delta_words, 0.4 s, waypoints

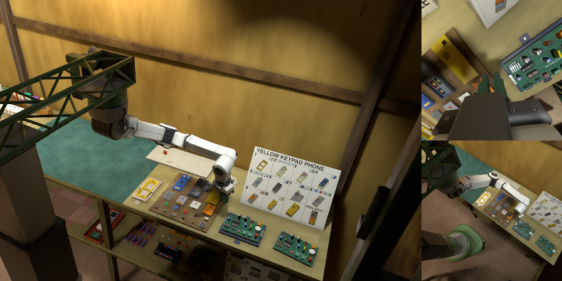R 139 1148 1168, 12 99 9, 65 0 -76, 14. Base. Camera 2084, 4 57 82, 100 -7 0

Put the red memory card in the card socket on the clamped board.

R left 95 away 123 cw 18 tipleft 1 B500500500
